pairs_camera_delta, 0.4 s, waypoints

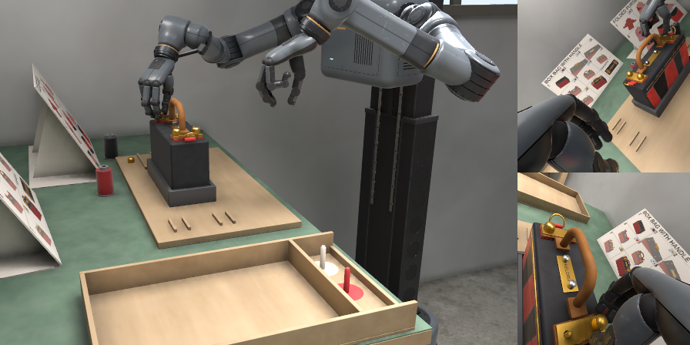R -255 -159 1479, -1 94 34, -43 30 -85, 22, tips 16 28 123, 25 67 125, 6 65 125, -13 41 58. L 48 -153 1172, 0 95 32, 100 -1 3, 22, tips 17 -27 124, 25 -66 125, 6 -66 125, -13 -41 66. Base. Camera 519, 1 -95 -32

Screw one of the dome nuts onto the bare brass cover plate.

R: position x=-2 y=+1 z=-1 rotation rx=-0.6 ry=-30.3 rz=-10.6 grip=-11 thumb thumb_x=+1 thumb_y=+5 thumb_z=+0 index index_x=-1 index_y=-5 index_z=+0 middle middle_x=+0 middle_y=-4 middle_z=+0 ring ring_x=+0 ring_y=-1 ring_z=+8 | L: position x=+0 y=+1 z=-1 grip=+1 thumb thumb_x=+0 thumb_y=+0 thumb_z=+0 index index_x=+0 index_y=+0 index_z=-1 middle middle_x=+0 middle_y=+0 middle_z=+0 ring ring_x=+0 ring_y=+0 ring_z=+0 | base forward=+0 left=+0 turn_left=+0.0
